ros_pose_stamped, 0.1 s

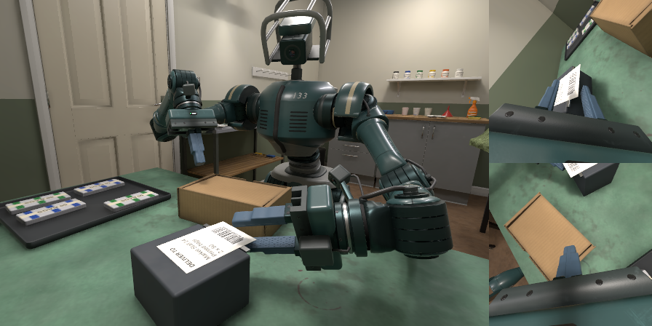R 496 -7 932, 24 49 -84, 91 -42 1, 0. L 635 231 885, 32 -92 -22, -41 8 -91, 42. Base. Camera 913 427 1070, -78 -57 -24, -59 81 2
right_pose: {position: {x: 0.4957, y: -0.0067, z: 0.9316}, orientation: {x: -0.806, y: -0.518, z: -0.244, w: 0.150}}
right_gripper: {position: 0.0000}
left_pose: {position: {x: 0.6347, y: 0.2309, z: 0.8854}, orientation: {x: 0.270, y: -0.734, z: 0.623, w: 0.014}}
left_gripper: {position: 0.0420}
base: {forward: 0.0000, left: 0.0000, turn_left: 0.000}

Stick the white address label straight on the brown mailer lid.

right_pose: {position: {x: 0.4957, y: -0.0066, z: 0.9316}, orientation: {x: -0.806, y: -0.518, z: -0.244, w: 0.150}}
left_pose: {position: {x: 0.6374, y: 0.2305, z: 0.8875}, orientation: {x: 0.272, y: -0.733, z: 0.623, w: 0.011}}
base: {forward: -0.0002, left: -0.0001, turn_left: 0.000}
